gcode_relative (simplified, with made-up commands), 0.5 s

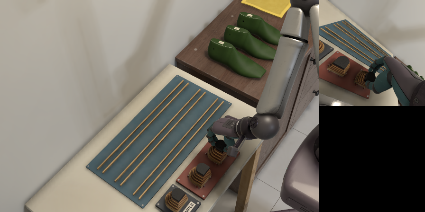R 381 60 82, 5 -2 -100, 100 -6 5, 28, tips 15 26 124, 24 67 124, 6 70 125, -10 43 56, -22 42 51. Base. Camera 29 710 1211, 42 -46 -78, -79 -61 -6

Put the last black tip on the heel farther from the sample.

G91 G1 X-0.5 Y-0.1 Z-1.3 A0.0 B0.0 C0.0 S12.8
